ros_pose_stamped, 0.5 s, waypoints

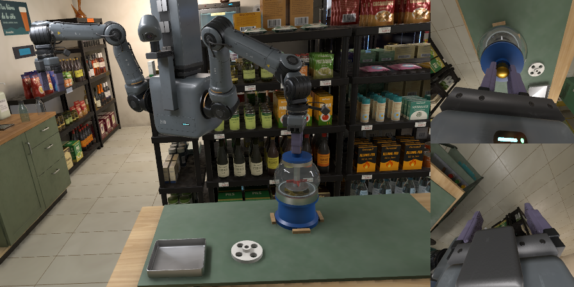R 428 -346 509, 0 0 -100, 0 -100 0, 94. L 211 621 292, 0 0 -100, 99 16 0, 27. Base. Camera 1256 967 716, -79 -51 -34, -52 85 -7
right_pose: {position: {x: 0.4285, y: -0.3456, z: 0.5090}, orientation: {x: 1.000, y: 0.000, z: 0.001, w: 0.000}}
right_gripper: {position: 0.0940}
left_pose: {position: {x: 0.2107, y: 0.6206, z: 0.2922}, orientation: {x: 0.650, y: 0.760, z: 0.000, w: 0.000}}
left_gripper: {position: 0.0270}
base: {forward: 0.0000, left: 0.0000, turn_left: 0.000}

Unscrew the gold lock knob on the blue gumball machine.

right_pose: {position: {x: 0.4283, y: -0.3452, z: 0.5087}, orientation: {x: 1.000, y: 0.000, z: 0.001, w: 0.000}}
left_pose: {position: {x: 0.2111, y: 0.6212, z: 0.2933}, orientation: {x: 0.155, y: 0.988, z: -0.001, w: -0.005}}
left_gripper: {position: 0.0171}
base: {forward: 0.0000, left: 0.0001, turn_left: 0.000}
